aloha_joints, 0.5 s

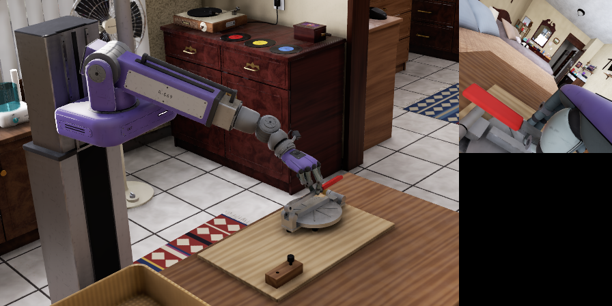R joints -23 69 40 -60 -32 81, 671 183 101, 35 0 -94, 91 -23 34, 10, tips 14 33 122, 22 57 122, 7 58 122, -8 26 68, -17 30 58. Torso joints 711. Base. Camera 1596 -1401 1054, -56 72 -41, 80 60 -4
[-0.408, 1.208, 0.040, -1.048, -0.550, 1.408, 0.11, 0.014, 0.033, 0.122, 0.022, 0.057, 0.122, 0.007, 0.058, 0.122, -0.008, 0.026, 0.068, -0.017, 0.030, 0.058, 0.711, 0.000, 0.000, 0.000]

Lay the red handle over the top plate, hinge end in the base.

[-0.378, 1.254, 0.062, -0.666, -0.652, 1.024, 0.00, 0.020, 0.065, 0.106, 0.021, 0.040, 0.116, 0.005, 0.043, 0.114, -0.008, 0.026, 0.068, -0.016, 0.030, 0.059, 0.711, 0.000, 0.000, 0.000]
